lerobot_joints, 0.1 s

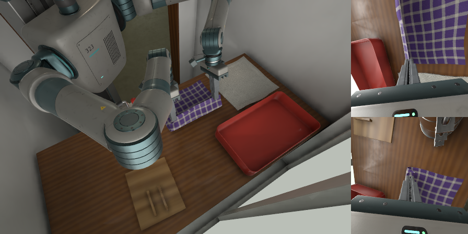R joints 102 14 -103 131 85 -92 63, 442 -58 864, 25 -22 -94, -76 55 -33, 2. L joints 98 41 -101 122 77 -68 138, 571 121 863, 27 -20 -94, -76 56 -33, 2. Torso joints 601. Base. Camera 636 -409 1527, -24 46 -86, 91 41 -3
{"right_j1.pos": 102.3, "right_j2.pos": 13.6, "right_j3.pos": -103.4, "right_j4.pos": 131.4, "right_j5.pos": 84.5, "right_j6.pos": -92.3, "right_j7.pos": 63.1, "right_grip.pos": 1, "left_j1.pos": 97.9, "left_j2.pos": 40.6, "left_j3.pos": -101.2, "left_j4.pos": 122.2, "left_j5.pos": 77.2, "left_j6.pos": -68.3, "left_j7.pos": 138.4, "left_grip.pos": 2, "t1.pos": 600.5, "forward.pos": 0.0, "left.pos": 0.0, "turn_left.pos": 0.0}

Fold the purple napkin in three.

{"right_j1.pos": 99.9, "right_j2.pos": 5.7, "right_j3.pos": -107.4, "right_j4.pos": 132.7, "right_j5.pos": 80.4, "right_j6.pos": -95.6, "right_j7.pos": 72.9, "right_grip.pos": 2, "left_j1.pos": 93.4, "left_j2.pos": 46.0, "left_j3.pos": -102.5, "left_j4.pos": 129.4, "left_j5.pos": 65.3, "left_j6.pos": -64.9, "left_j7.pos": 143.2, "left_grip.pos": 3, "t1.pos": 600.6, "forward.pos": 0.1, "left.pos": -0.1, "turn_left.pos": 0.0}
